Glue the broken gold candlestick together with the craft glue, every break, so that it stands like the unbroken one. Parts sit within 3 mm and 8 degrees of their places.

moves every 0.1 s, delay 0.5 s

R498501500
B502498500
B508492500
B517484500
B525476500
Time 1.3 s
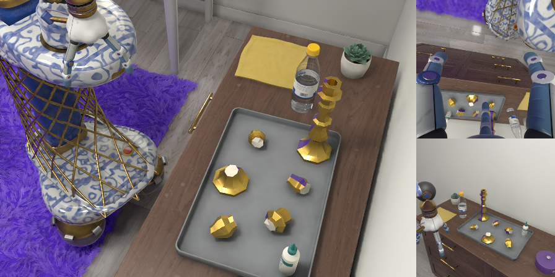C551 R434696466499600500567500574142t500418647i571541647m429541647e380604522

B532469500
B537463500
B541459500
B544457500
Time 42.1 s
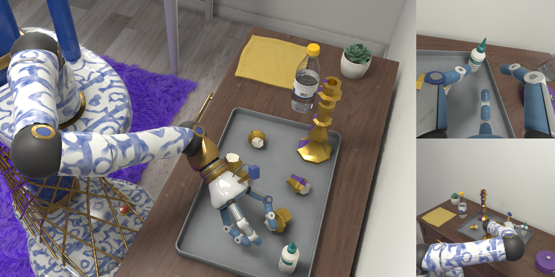C551 R526734375558546433422507438060t500462646i533519646m467519646e425670386

hold
hold
Rt500493500i497498501m504498501
Rt500491500m503499501
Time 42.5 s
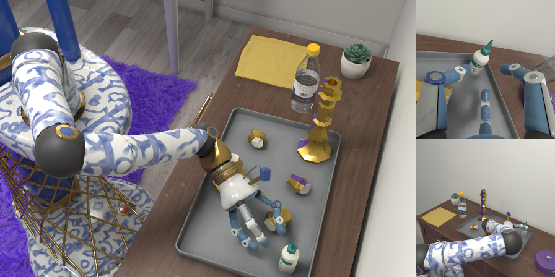C551 R531737374553542426419500442060t500462646i533519646m467519646e432673387

Rt500491500m503499501
Rt500494500i497498501m503499501
Rt500497500m503498501
Ri497498501
Ri497498501m503498501
Ri497498500m504498500
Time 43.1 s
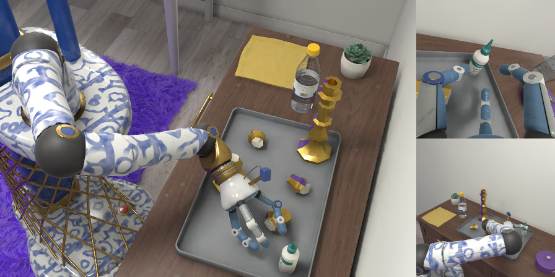C551 R531737374553542426419500442060t500459646i532518646m468518647e432673388

Ri496498500m504498500
Ri495498499m505497499
Ri496498499m505497499
Ri496498499m505497499
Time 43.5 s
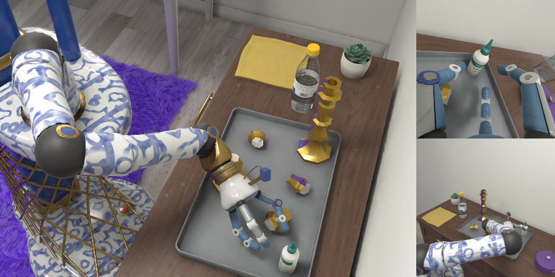C551 R531737374553542426419500442060t500452646i529517647m472517648e432673388

R500501500i495497499m506497499
R506506494i495497500m505497499
R512510488
R513511486i497498500
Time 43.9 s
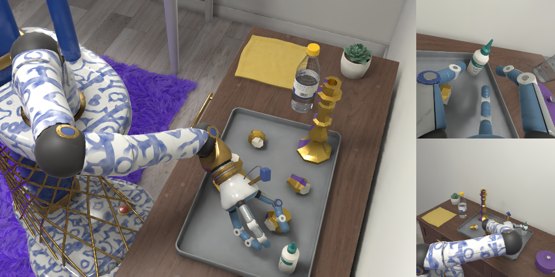C551 R531737374553542426419500442054t500451646i524514648m476514648e432673388

R511510486500499499500
R509508488
R508507492
R507504496e510515503
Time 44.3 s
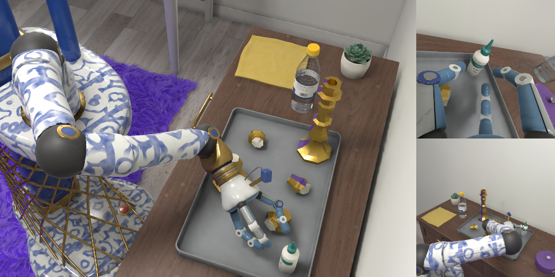C551 R532738373553542426419500442045t500451646i519511647m482511647e432674388

R505502499
R503501500
hold
hold
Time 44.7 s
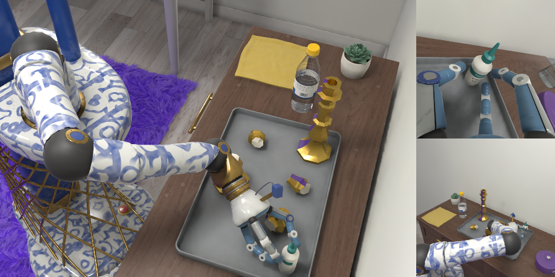C551 R537743367553542426419500441042t500451646i517510647m484510646e435677388

hold
Rt500508501
Rt500507501
Rt500507501
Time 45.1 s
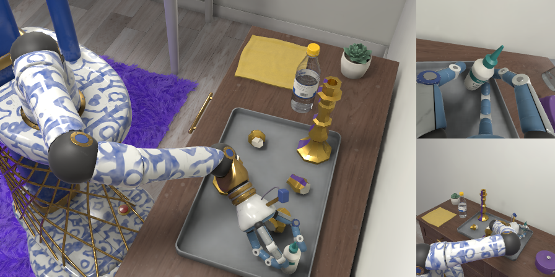C551 R540744366553542427419500441042t500451646i517510647m484510646e436679389

Rt500508501
Rt500508500
Rt500509500
Rt500510499
Rt500511498i500498499m499499500
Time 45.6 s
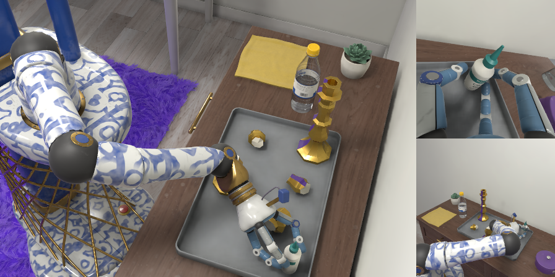C551 R540744366554542427419500441038t500457647i517510647m484510646e436679389

Rm499497500
Ri500494498m499495500
Rt500508499i500492498m499493500
Ri498491498
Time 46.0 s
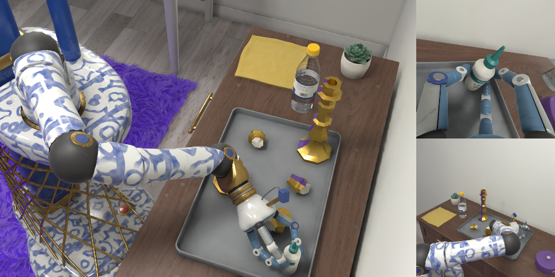C551 R540744366554542427419500441035t500462648i516510647m484510647e436679389

R498498502
R497488504497498503500
R496477508493496507500
R494474515486491513500
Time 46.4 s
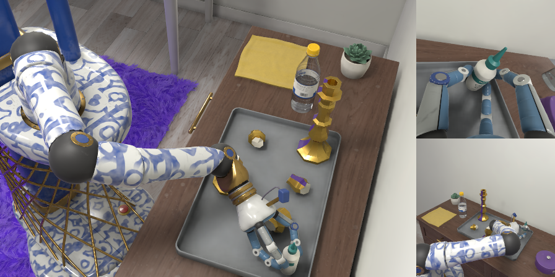C551 R540744366554542427419500441034t500466648i517512647m483512647e436679389

R492477521479487519500e512477511
R490479524475486522500
R489479525474486524500
R489478526473486525500
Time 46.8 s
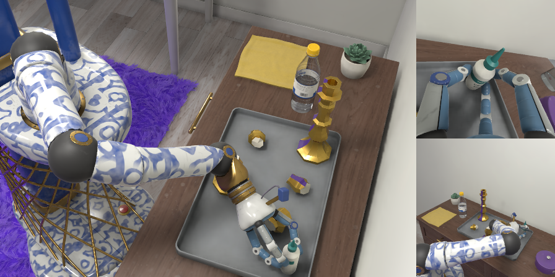C551 R540742366554542427420498440034t500464649i516510646m483510647e436677389

R489477526473487525500e515474521
R489476525472489524500e514477521
R489476525472489524500e515477525
R490477526472490525500e514478526
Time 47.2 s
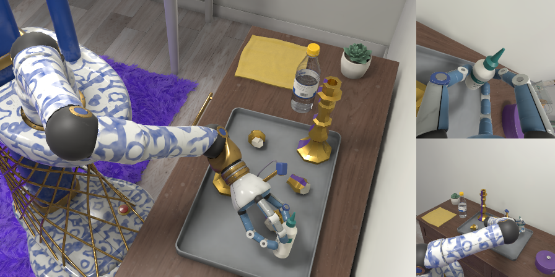C551 R537732374557535425436462433034t500464649i516510646m483510647e438664393

R490477526471491525500e514480526
R489478526471492524500e513483526
R489480526471493524500e513486526
R489482526470494525500e513490525
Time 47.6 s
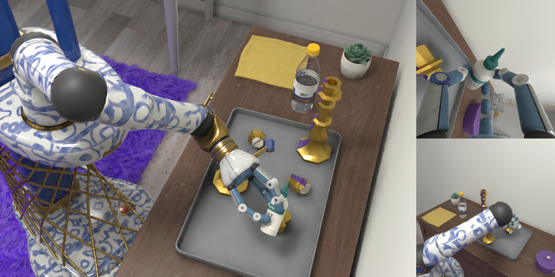C551 R533723383560527425465425445034t500464649i516510646m483510647e442648402

R490484526470495525500
R489488526470496524500
R489491526469497524500
R489496526469498524500
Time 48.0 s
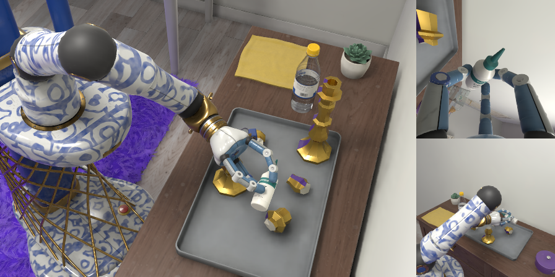C551 R528712394564516425507401485034t500464649i516510646m483510647e445636415

R490500526469498524500e521511516
R490506526470499523500e524516514
R490510524471500522500e526520514
R492513519478501516500e525522512
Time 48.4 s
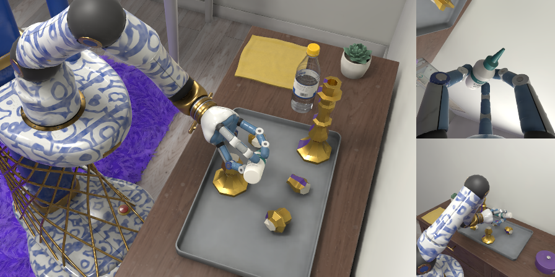C551 R525705403566508426537410524034t500464649i516510646m483510647e449629427

R494515512486501510500e521520511
R496512507492501505500e515514509
R498507504496501502500e509509506
hold
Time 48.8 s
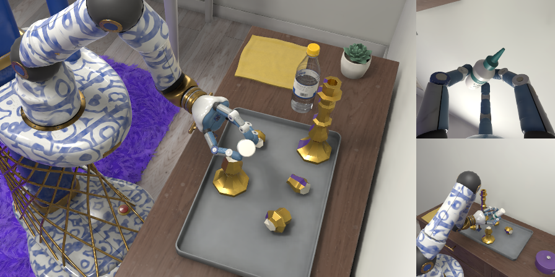C551 R520703414568498427561448559034t500464649i516510646m483510647e456630437

hold
hold
hold
hold
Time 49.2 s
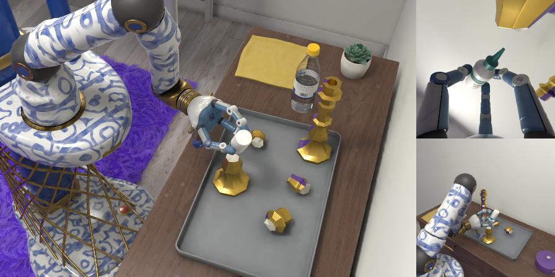C551 R518709420570491429569482570034t500464649i516510646m483510647e464636444

R496504500
R493507499e506507500
R495509500e507507503
R497508501e507508503
R498507501e506507503
R499505501e505506503
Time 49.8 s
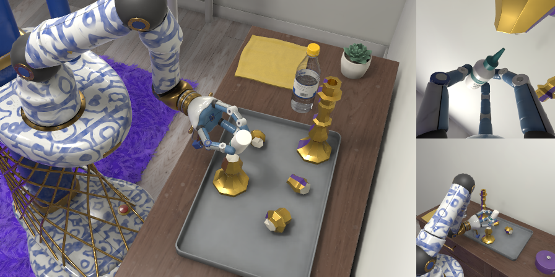C551 R518709421569491428570483570034t500464649i516510646m483510647e465637446

R499503500e503504502
R498501497e501501500
R499501497
R500502497
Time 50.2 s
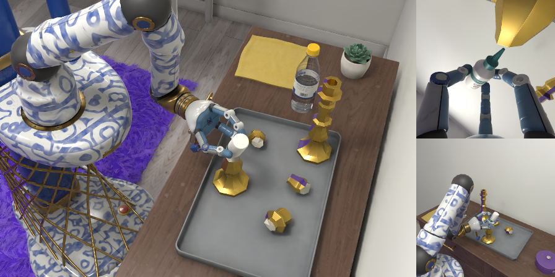C551 R516712420569491429570483570034t500464649i516510646m483510647e467638448

R501501497
R502500498
R503500499
R503500500
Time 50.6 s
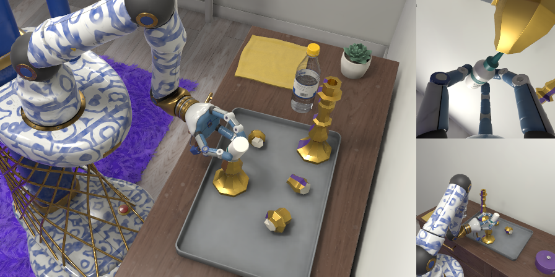C551 R516713420569491428570482570034t500464649i516510646m483510648e468639451

R503501501
R503502503
R503503504
R502502505
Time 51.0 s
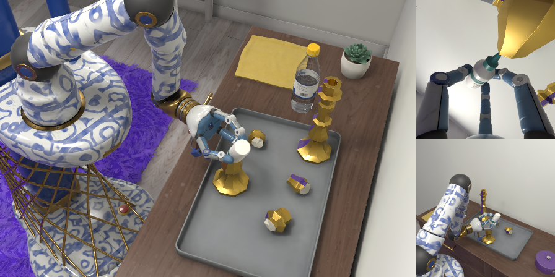C551 R517714418569491428570483569034t500464649i516510646m483510648e468639451

R501501505
R500500506
R498501506
R497501506
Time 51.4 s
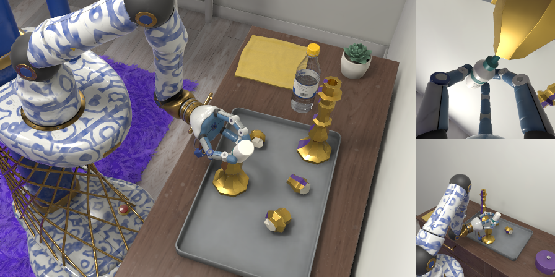C551 R519714418569491428570483569034t500464649i516510646m483510648e468639451

R496502505
R495502505
R495502503500500500500
R494501502e502502501
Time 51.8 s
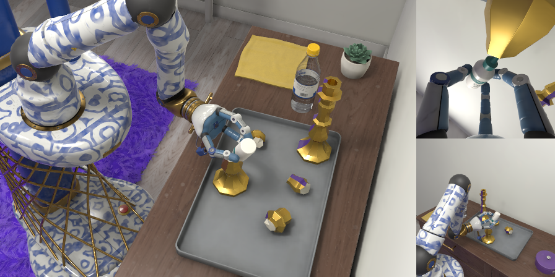C551 R520714419569491428570483569034t500464649i516509646m483510648e469639452

R494500501e501501504
R494499500e500500503
R495499498e500501498
R495499497
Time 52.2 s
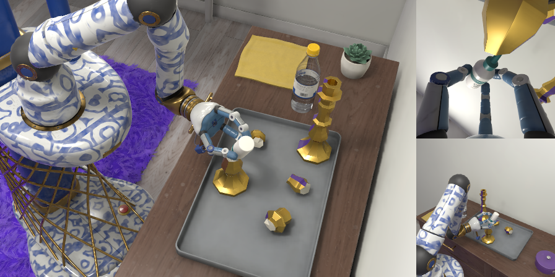C551 R519714421569491428570483570034t500464649i516510646m483510648e469640453

R496500497
R497500496
R499501496
R500501497
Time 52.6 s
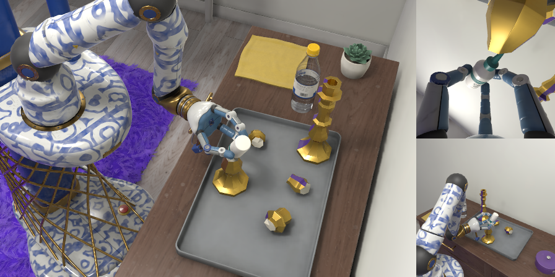C551 R517714421569491429569483570034t500464649i516510646m482509648e469639456

R500496499
R501490501
R507486506
R513486510
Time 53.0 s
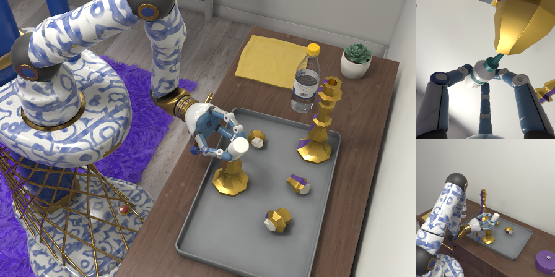C551 R516714420569491428570483570034t500464649i516510646m482509648e468638456

R510491508
hold
hold
hold
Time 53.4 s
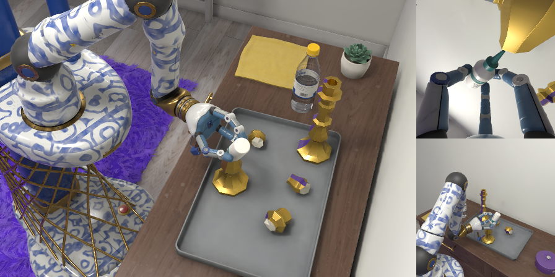C551 R517712418569491428570483570034t500464649i516510646m482509648e467636455

R503495492512501492500
R507490483525503483500
R508489478530504479500
R508493479530504479500
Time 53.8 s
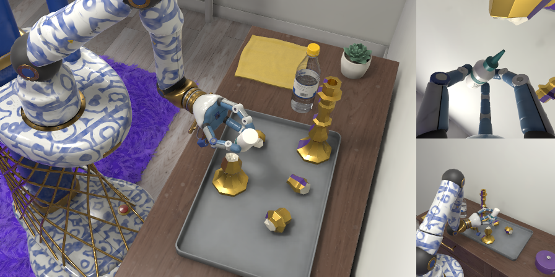C551 R521708420569491428570483569034t500464649i516510646m482509648e464633457

R508498479529504478500
R508502479528505478500e494502473
R508506479528506478500e497506472
R508508478528507477500e499508472
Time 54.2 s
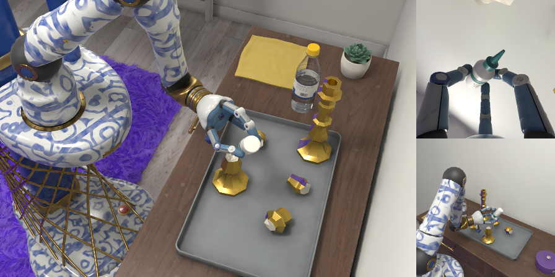C551 R523705415566497425567457560034t500464649i516510646m482509648e460629454

R508512479527508477500e501512473
R508515479527508477500e503515472
R508517479527509477500e503518471
R507518478526510476500e504520469
